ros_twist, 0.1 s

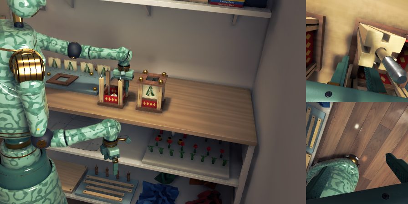R 371 -297 680, 0 0 -100, 0 -100 0, 110. L 591 88 866, 0 1 -100, -78 62 0, 32. Base. Camera -17 -1366 1625, 43 77 -47, 89 -46 6

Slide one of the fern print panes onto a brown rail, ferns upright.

right_twist: {linear: {x: 0.000, y: 0.000, z: 0.000}, angular: {x: 0.00, y: 0.00, z: 0.00}}
right_gripper: {position: 0.110}
left_twist: {linear: {x: -0.001, y: -0.002, z: 0.170}, angular: {x: 0.00, y: 0.00, z: 0.00}}
left_gripper: {position: 0.032}
cmd_vel: {linear: {x: 0.000, y: 0.000}, angular: {z: 0.00}}
